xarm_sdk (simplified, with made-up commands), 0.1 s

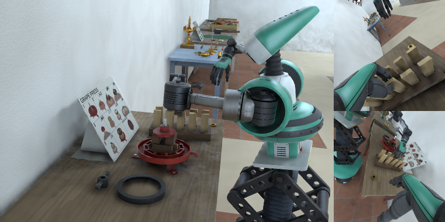R 408 -564 210, 0 -1 -100, 26 97 -1, 95, tips 15 -9 124, 21 100 126, 4 102 125, -13 103 121, -28 102 104. L 493 -167 120, 1 0 -100, -30 95 0, 8, tips 16 -41 124, 22 -64 126, 4 -63 126, -10 -40 67, -22 -39 60. Base. Camera -129 1407 697, 38 -87 -32, -91 -42 4
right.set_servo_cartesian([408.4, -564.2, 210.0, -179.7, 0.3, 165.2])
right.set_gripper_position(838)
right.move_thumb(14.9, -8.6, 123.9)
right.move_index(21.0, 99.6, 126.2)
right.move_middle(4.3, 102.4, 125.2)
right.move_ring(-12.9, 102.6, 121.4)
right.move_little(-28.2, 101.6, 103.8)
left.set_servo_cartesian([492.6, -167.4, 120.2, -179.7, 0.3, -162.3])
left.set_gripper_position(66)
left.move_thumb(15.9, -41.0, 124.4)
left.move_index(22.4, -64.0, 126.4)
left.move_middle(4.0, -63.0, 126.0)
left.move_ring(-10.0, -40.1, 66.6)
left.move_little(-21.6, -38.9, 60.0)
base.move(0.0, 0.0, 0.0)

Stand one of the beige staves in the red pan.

right.set_gripper_position(840)
right.move_thumb(14.8, -8.7, 123.9)
right.move_index(20.9, 102.4, 125.5)
right.move_ring(-12.9, 102.7, 121.4)
right.move_little(-28.1, 101.8, 103.9)
left.set_servo_cartesian([492.8, -167.6, 127.8, -179.8, 0.3, -162.2])
left.set_gripper_position(0)
left.move_thumb(14.8, -52.5, 120.3)
left.move_index(22.6, -60.4, 125.7)
left.move_middle(3.7, -57.1, 124.0)
left.move_ring(-10.0, -40.9, 66.2)
left.move_little(-21.4, -38.9, 60.0)
